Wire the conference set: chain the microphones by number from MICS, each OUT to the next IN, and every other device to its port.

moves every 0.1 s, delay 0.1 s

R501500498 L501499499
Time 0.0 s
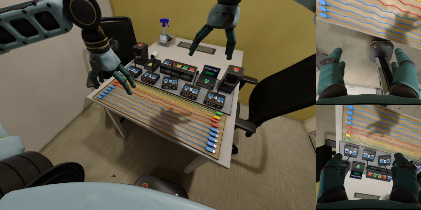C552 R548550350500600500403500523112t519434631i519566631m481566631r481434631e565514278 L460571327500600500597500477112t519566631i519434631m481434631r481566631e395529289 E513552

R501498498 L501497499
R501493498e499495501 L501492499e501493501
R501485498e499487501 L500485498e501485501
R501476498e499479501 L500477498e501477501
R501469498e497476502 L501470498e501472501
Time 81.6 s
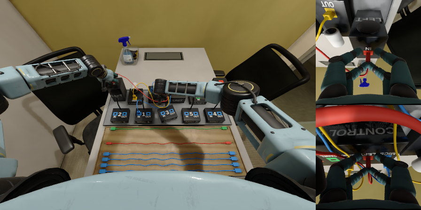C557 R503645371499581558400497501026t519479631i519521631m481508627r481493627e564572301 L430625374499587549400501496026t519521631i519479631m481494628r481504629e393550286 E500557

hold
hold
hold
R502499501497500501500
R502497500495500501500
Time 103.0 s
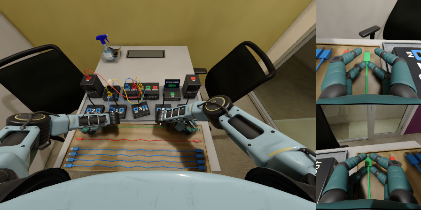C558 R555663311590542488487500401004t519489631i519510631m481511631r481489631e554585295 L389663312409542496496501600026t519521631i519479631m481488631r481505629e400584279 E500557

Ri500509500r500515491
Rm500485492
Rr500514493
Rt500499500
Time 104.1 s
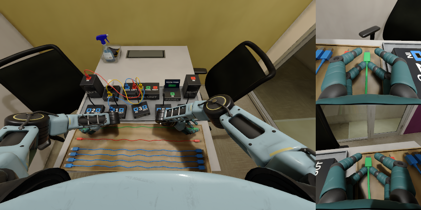C558 R555662311589543488486500401026t519479631i519521631m481509629r481491629e555584295 L389661312409542496496501600026t519521631i519479631m481488631r481505629e399583279 E500557

R498462501503510510500e528468514 L502448500501492492500
R497453502503513512500e530457515 L505438501502489489500
R496447503504515515500e532449514 L510433503503485485500
R495443504505517516500e532445510 L514431505504482482500e481461495
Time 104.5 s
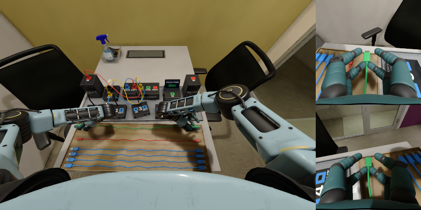C558 R554651311583552481477501403026t519479631i519521631m481509629r481491629e564574300 L390647313414549491489500599026t519521631i519479631m481488631r481505629e392575276 E500557

R494442506506518517500e531444506 L521433509505480480500e488459501
R493441508506519517500e530446501 L527436513506479480500e495459507
R492442511507519516500e529454496 L533441518507478480500e501464511
R491444515508519516500e528462493 L538446523508478480500e505470513
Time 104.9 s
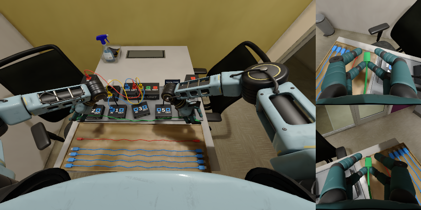C558 R552633313567568471459501409026t519479631i519521631m481509629r481491629e575556302 L396626315429567478469499595026t519521631i519479631m481488631r481505629e386562275 E500557

R491446520509519516500 L543452528510478480500e511472518
R491449524510519516500e516481495 L546458532511479480500e515470521
R490454530511519515500e516479492 L550465535512479481500e520469522
R490459534512519514500 L551472537514479482500e521475522
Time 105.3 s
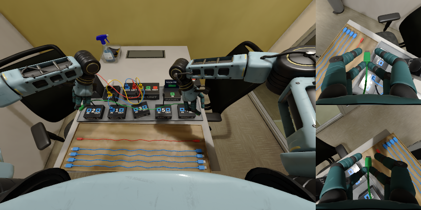C558 R548616319546582466440500420026t519479631i519521631m481509629r481491629e584545300 L409610323453583471446499584026t519521631i519479631m481488631r481505629e389552280 E500557

R489465540513518514500 L553478539515479483500
R488472544514518513500 L553483540516479483500
R486481547515518512500 L554488541517479484500
R485489548516518511500 L555493541517479485500
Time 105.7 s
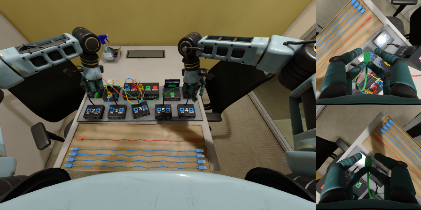C558 R543604332526592471425500434026t519479631i519521631m481509629r481491629e586539298 L426602336476594477428499569026t519521631i519479631m481488631r481505629e395545286 E500557

R484499548516518510500 L555497541518479487500
R483507548516518510500 L556499541519480488500
R482517544517517509500 L557501540520480489500
R482525541517517508500 L558503539520480490500
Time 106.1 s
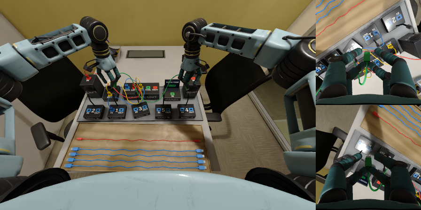C558 R538602348509598483413500451026t519479631i519521631m481509629r481491629e583540299 L445601350494600492414499551026t519521631i519479631m481488631r481505629e402546292 E500557

R482534534518517507500 L558506537521480491500
R484541529518517506500 L557509537521480492500
R486548522518517505500 L555516535521481493500
R488551517518516504500 L551524532521481494500
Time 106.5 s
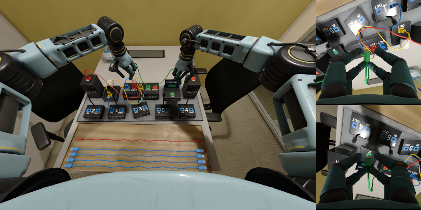C558 R532612361500600501405500469026t519479631i519521631m481509629r481491629e579545301 L463602363503599514405499530026t519521631i519479631m481488631r481505629e411548297 E500557

R490552510517516504500 L544536526519483496500e532517511
R492551505517515503500e499524500 L535545520517485497500e529521509
R493546501515513502500 L524553512513489498500e522523504
R495541499513511502500 L515555505510493498500e518527503
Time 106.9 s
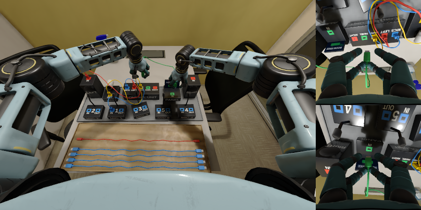C558 R528628367498598520401500488026t519479631i519521631m481509629r481491629e579552301 L478613374503594535400499510026t519521631i519479631m481488631r481505629e421553301 E500557

R495531498510508501500 L508551501506496499500e513524500
R497523498507506501500 L503543499
R498514499 L500531499
R499508500502502500500 L500520499
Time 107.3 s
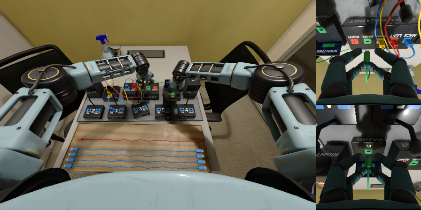C558 R527639367499595532400500499026t519479631i519521631m481509629r481491629e578557301 L482629376502591542400500503026t519521631i519479631m481488631r481505629e426560301 E500557

R500503500 L500511500501500500500
R500501500 L500505500
L500502500
R500500499
